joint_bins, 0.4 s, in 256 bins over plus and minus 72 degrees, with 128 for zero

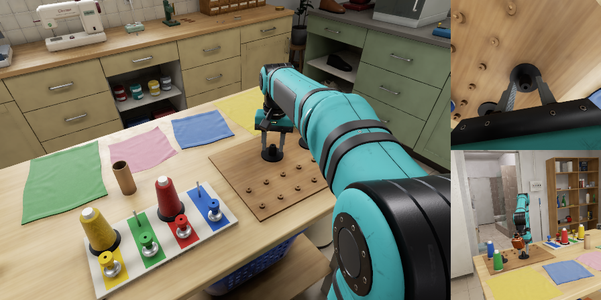R joints 41 -6 110 0 76 16, 460 -349 43, 0 1 -100, 84 54 0, 41. Camera 68 211 579, 58 -53 -63, -71 -71 -6

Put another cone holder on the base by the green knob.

128 128 129 128 127 128 96
